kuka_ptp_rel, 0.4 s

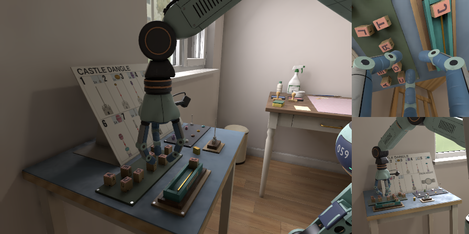R joints -13 50 69 -2 54 -97, 593 146 71, -1 0 -100, -37 93 0, 31, tips 0 -24 147, 20 12 147, -20 12 147. Torso joints 283. Camera 512 582 296, 10 -95 -28, -99 -10 1

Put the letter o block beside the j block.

PTP_REL {A1 -0.39, A2 6.51, A3 -11.71, A4 -0.05, A5 4.97, A6 8.09}
GRIP(31.4)
